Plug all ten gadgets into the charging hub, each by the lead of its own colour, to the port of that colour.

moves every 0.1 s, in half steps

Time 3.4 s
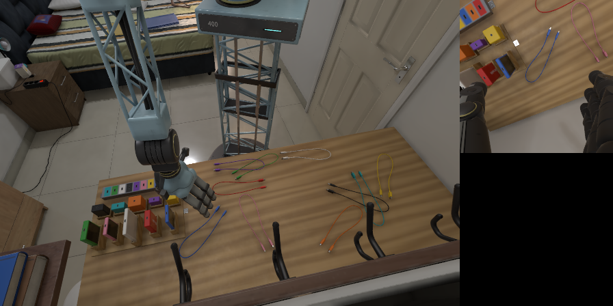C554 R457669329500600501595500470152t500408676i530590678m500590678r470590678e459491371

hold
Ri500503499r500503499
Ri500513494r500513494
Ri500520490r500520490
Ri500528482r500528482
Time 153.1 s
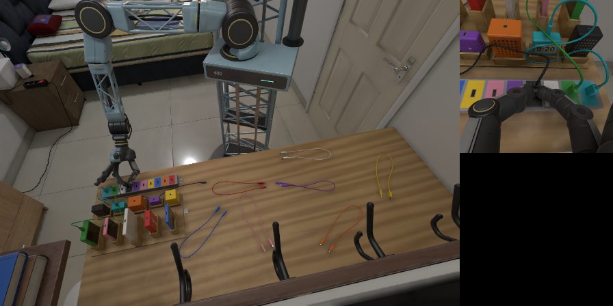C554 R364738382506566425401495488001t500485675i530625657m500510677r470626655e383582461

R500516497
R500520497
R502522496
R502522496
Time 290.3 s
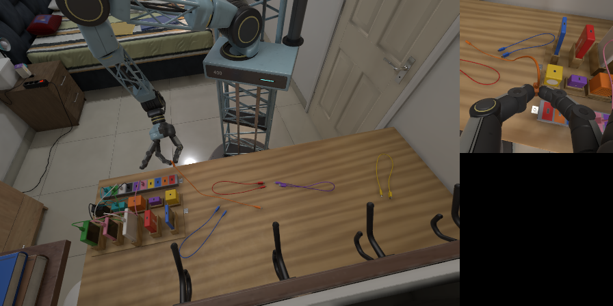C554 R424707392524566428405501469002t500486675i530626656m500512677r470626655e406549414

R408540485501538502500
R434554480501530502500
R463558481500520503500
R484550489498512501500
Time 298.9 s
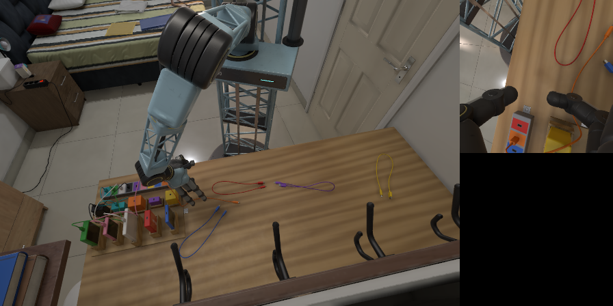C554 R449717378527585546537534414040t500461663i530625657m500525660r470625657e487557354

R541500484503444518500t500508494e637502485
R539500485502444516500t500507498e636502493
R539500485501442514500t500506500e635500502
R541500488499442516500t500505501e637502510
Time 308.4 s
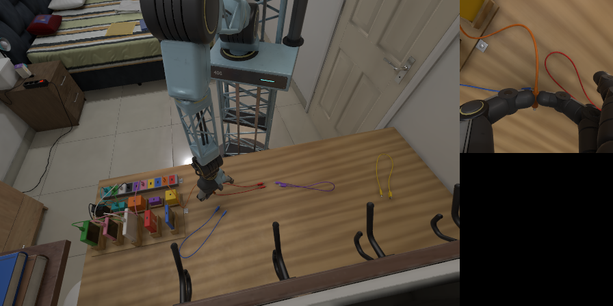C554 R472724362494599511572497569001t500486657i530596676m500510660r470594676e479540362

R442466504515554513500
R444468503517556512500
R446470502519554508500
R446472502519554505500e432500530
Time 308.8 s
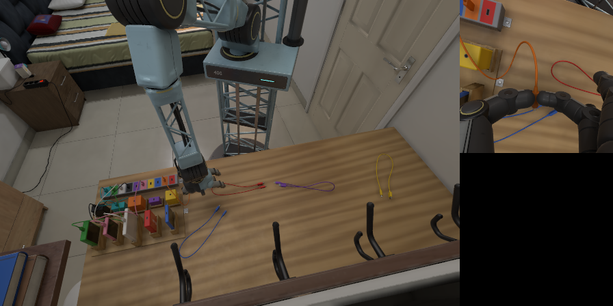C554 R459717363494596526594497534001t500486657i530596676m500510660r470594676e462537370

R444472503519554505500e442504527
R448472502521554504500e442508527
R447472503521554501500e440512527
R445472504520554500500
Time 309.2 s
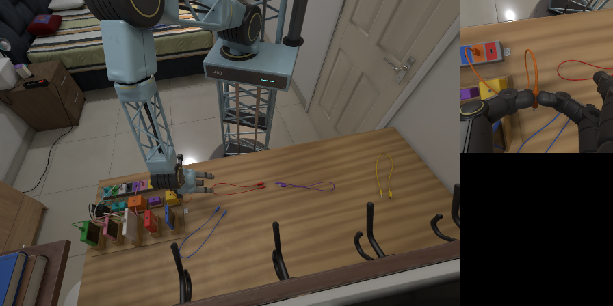C554 R448711364505591540600497493001t500486657i530596676m500510660r470594676e450538376

R447474503520554497500
R448474505521556494500
R446474506519556493500
R445474507518554491500
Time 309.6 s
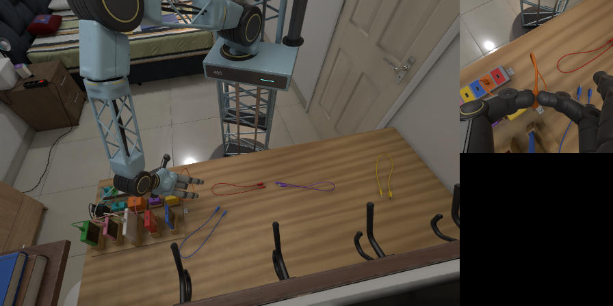C554 R437705364527584547588498453001t500486657i530596676m500510660r470594676e436543382

R446474506517554489500
R446476506516554488500
R445476507515554486500
R446476509512556483500
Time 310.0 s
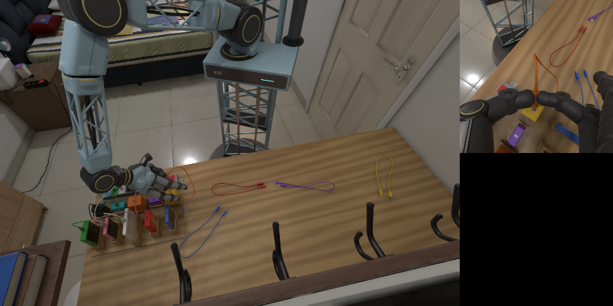C554 R427699365553575539562498421001t500486657i530596676m500510660r470594676e423548391

R447476510511556481500
R446476512511556481500
R447478510508554481500
R446478509505554481500
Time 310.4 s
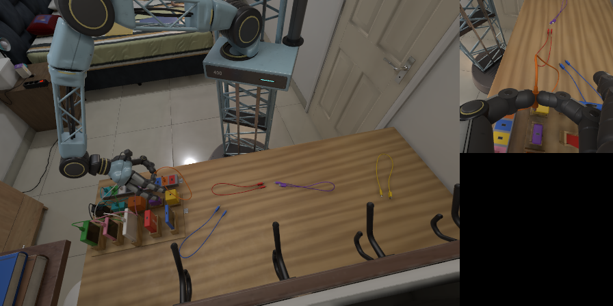C554 R416693366574565518524498403001t500486657i530596676m500510660r470594676e410554404

R445478510503556480500
R446480512501556479500
R446482509498556478500
R445484507497556480500
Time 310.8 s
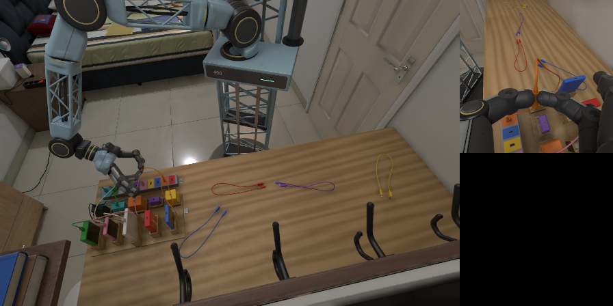C554 R404688367584552484482499402001t500486657i530596676m500510660r470594676e398558421

R444486506494556479500
R444490503493556481500
R443498498491556482500e470522582
R448512492488556484500e470534576
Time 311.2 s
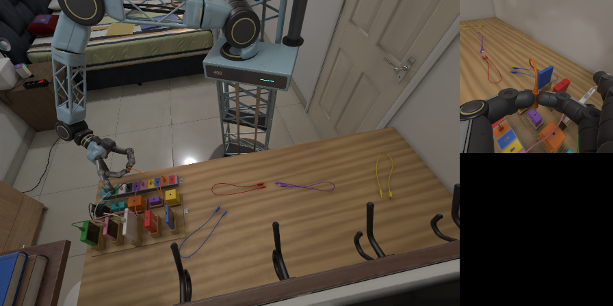C554 R391686366576539448444499417001t500486657i530596676m500510660r470594676e391562439

R457532483486556485500
R467550477486556485500
R485562474485556487500
R495570471484556489500
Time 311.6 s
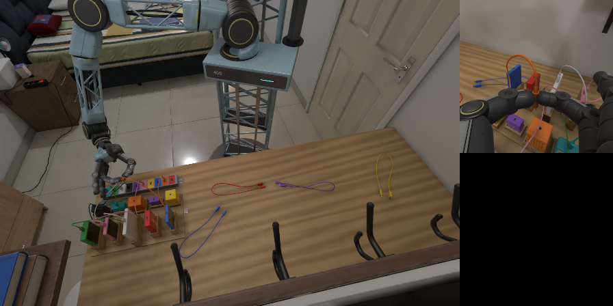C554 R384697360552524418416499446001t500486657i530596676m500510660r470594676e384574455

R500576470484556492500
R502578473484552495500
R503574478486544495500
R505564484490532497500e501592540
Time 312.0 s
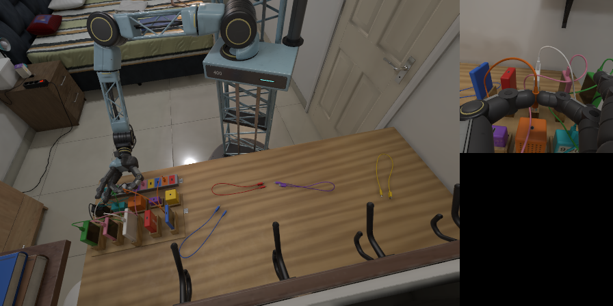C554 R383711354522512403402499478001t500486657i530596676m500510660r470595676e381597471

R507552489494518499500
R508538494
hold
R504506499
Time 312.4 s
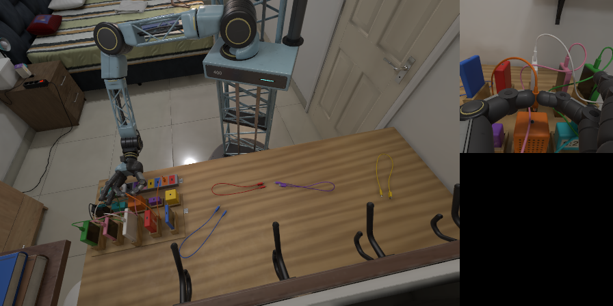C554 R383717353517510402401499483001t500486657i530596676m500510660r470596675e382607473

hold
R503502500502500499500
R502500499
hold
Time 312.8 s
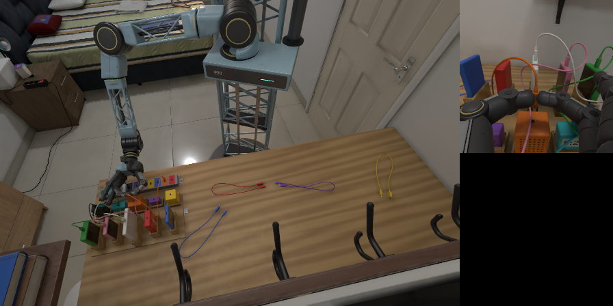C554 R383718353517511402401499483001t500486657i530596676m500510660r470596675e382607473

hold
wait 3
R494500499
R489502499
R492516499498500497500
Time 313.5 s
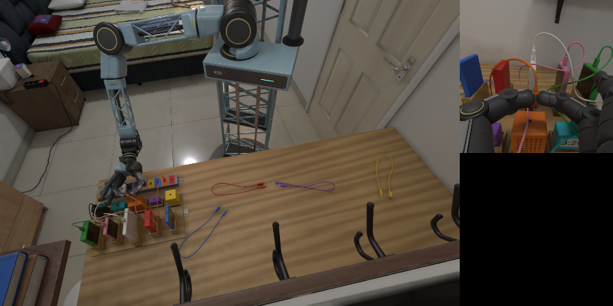C554 R382718353517511402401499483001t500486657i530596676m500510660r470596675e382607472

R497532500495500494500
R500534500
R503526500
R507516502
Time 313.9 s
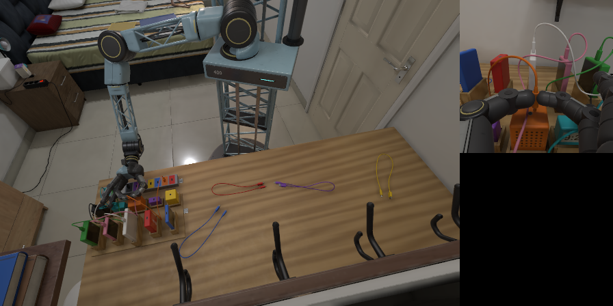C554 R382723353517508402401499483001t500486657i530596676m500510660r470594676e383614471

R512510503
R515508503
R515506503
R507504502
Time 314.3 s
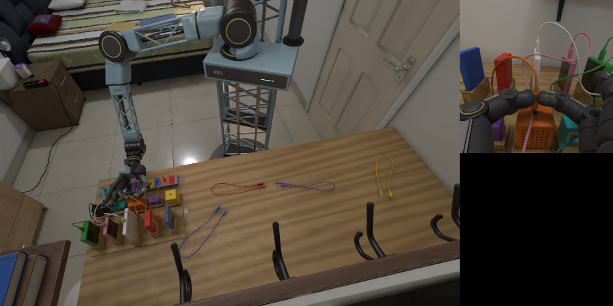C554 R384724353517508402401498483001t500486657i530596676m500510660r470599674e383614472

R497502500
R497506500
R500510500
R500514500
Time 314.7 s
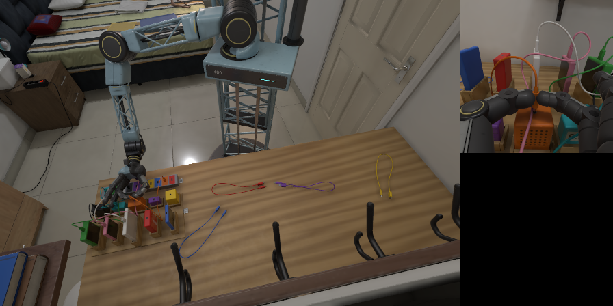C554 R384724353517508402401498483001t500486657i530596676m500510660r470597675e383615472

R500518500
hold
hold
hold
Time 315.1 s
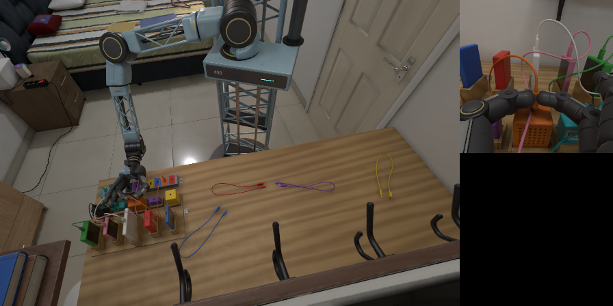C554 R383725353517508402401497483001t500486657i530596676m500510660r470596675e383616472

R503502500
R503496500
R504496499
R503500498
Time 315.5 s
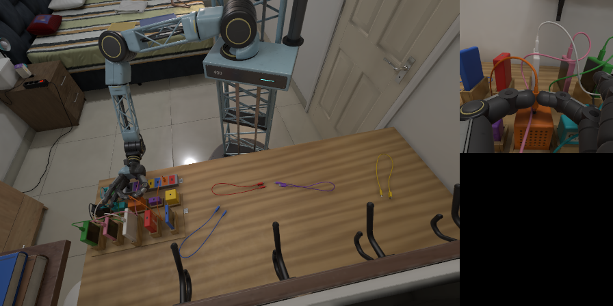C554 R384724353517509402401498483001t500486657i530596676m500510660r470597675e383614472

R503504498
R502508499
R500514500
R502518499
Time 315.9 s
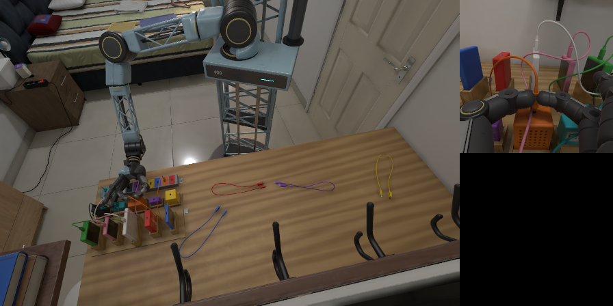C554 R384725353517508402401498483001t500486657i530596676m500510660r470596675e383615472

hold
R503512500
hold
hold
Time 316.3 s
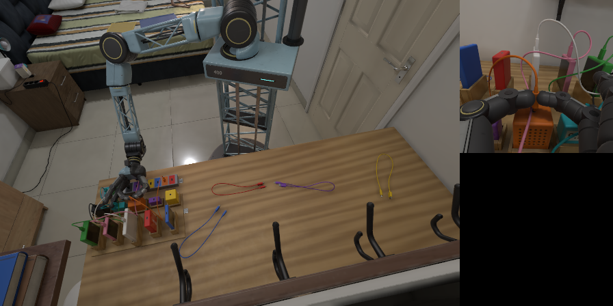C554 R384725353516508402401497483001t500486657i530596676m500510660r470596675e383616472

R503502500
R503494500
R502496503
R501500507
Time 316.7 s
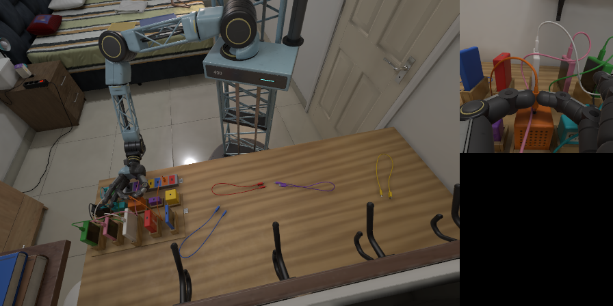C554 R384724353517509402401499483001t500486657i530596676m500510660r470597675e383614472

R501504507
R500508503
R500514500
R503516500
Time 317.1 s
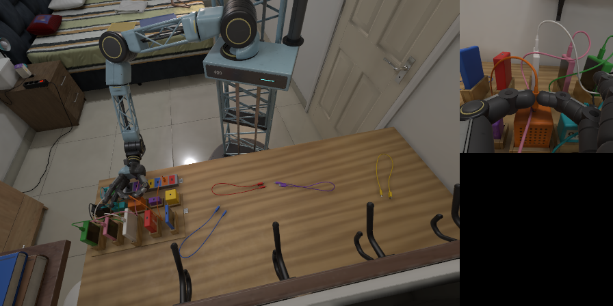C554 R383725353517508402402498483001t500486657i530596676m500510660r470596675e383615472

R503514500
R501512502
hold
hold
R503502500
